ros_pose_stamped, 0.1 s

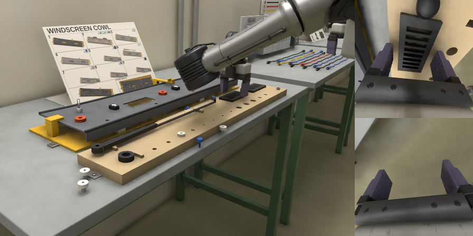R 430 -241 153, 0 0 -100, 0 -100 0, 94. L 438 240 25, 0 0 -100, -87 -49 0, 71. Base. Camera -566 878 344, 87 -36 -34, -38 -93 2
right_pose: {position: {x: 0.4303, y: -0.2408, z: 0.1531}, orientation: {x: 1.000, y: 0.001, z: 0.001, w: 0.001}}
right_gripper: {position: 0.0940}
left_pose: {position: {x: 0.4382, y: 0.2397, z: 0.0255}, orientation: {x: -0.864, y: 0.504, z: 0.001, w: 0.001}}
left_gripper: {position: 0.0713}
base: {forward: 0.0000, left: 0.0000, turn_left: 0.000}

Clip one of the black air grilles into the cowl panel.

right_pose: {position: {x: 0.4304, y: -0.2409, z: 0.1532}, orientation: {x: 1.000, y: 0.001, z: 0.001, w: 0.001}}
left_pose: {position: {x: 0.4382, y: 0.2396, z: 0.0146}, orientation: {x: -0.864, y: 0.504, z: 0.000, w: 0.001}}
base: {forward: 0.0000, left: -0.0001, turn_left: 0.000}
